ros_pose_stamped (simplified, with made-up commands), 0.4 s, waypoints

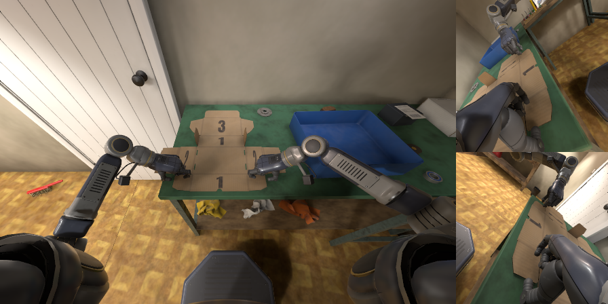R 420 -134 11, 0 10 -99, 9 99 10, 30, tips 16 16 107, 16 78 107, 6 44 74, -10 40 66, -22 39 59. L 420 201 11, 1 -11 -99, -9 99 -11, 30, tips 16 -16 107, 16 -78 107, 6 -44 74, -10 -40 66, -22 -39 59. Base. Head 0 50. Camera 110 0 553, 64 0 -77, 0 -100 0
right_pose: {position: {x: 0.4202, y: -0.1343, z: 0.0108}, orientation: {x: -0.044, y: -0.998, z: -0.052, w: 0.001}}
right_gripper: {position: 0.0296}
right_thumb: {thumb_x: 0.0161, thumb_y: 0.0164, thumb_z: 0.1067}
right_index: {index_x: 0.0160, index_y: 0.0782, index_z: 0.1074}
right_middle: {middle_x: 0.0060, middle_y: 0.0437, middle_z: 0.0740}
right_ring: {ring_x: -0.0097, ring_y: 0.0400, ring_z: 0.0659}
right_little: {little_x: -0.0217, little_y: 0.0392, little_z: 0.0595}
left_pose: {position: {x: 0.4204, y: 0.2010, z: 0.0106}, orientation: {x: -0.047, y: 0.997, z: -0.054, w: 0.003}}
left_gripper: {position: 0.0298}
left_thumb: {thumb_x: 0.0161, thumb_y: -0.0162, thumb_z: 0.1068}
left_index: {index_x: 0.0160, index_y: -0.0782, index_z: 0.1073}
left_middle: {middle_x: 0.0062, middle_y: -0.0438, middle_z: 0.0744}
left_ring: {ring_x: -0.0096, ring_y: -0.0402, ring_z: 0.0660}
left_little: {little_x: -0.0216, little_y: -0.0392, little_z: 0.0595}
base: {forward: 0.0000, left: 0.0000, turn_left: 0.000}
head: {pan: 0.000, tilt: 0.871}

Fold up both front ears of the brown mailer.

right_pose: {position: {x: 0.4199, y: -0.1287, z: -0.0011}, orientation: {x: -0.044, y: -0.998, z: -0.052, w: -0.001}}
right_thumb: {thumb_x: 0.0161, thumb_y: 0.0158, thumb_z: 0.1062}
right_index: {index_x: 0.0162, index_y: 0.0777, index_z: 0.1073}
right_middle: {middle_x: 0.0060, middle_y: 0.0437, middle_z: 0.0741}
right_ring: {ring_x: -0.0097, ring_y: 0.0401, ring_z: 0.0660}
right_little: {little_x: -0.0216, little_y: 0.0392, little_z: 0.0596}
left_pose: {position: {x: 0.4204, y: 0.1949, z: -0.0010}, orientation: {x: -0.047, y: 0.997, z: -0.054, w: 0.004}}
left_gripper: {position: 0.0301}
left_thumb: {thumb_x: 0.0162, thumb_y: -0.0158, thumb_z: 0.1066}
left_index: {index_x: 0.0162, index_y: -0.0777, index_z: 0.1073}
left_middle: {middle_x: 0.0062, middle_y: -0.0438, middle_z: 0.0739}
left_little: {little_x: -0.0215, little_y: -0.0392, little_z: 0.0596}
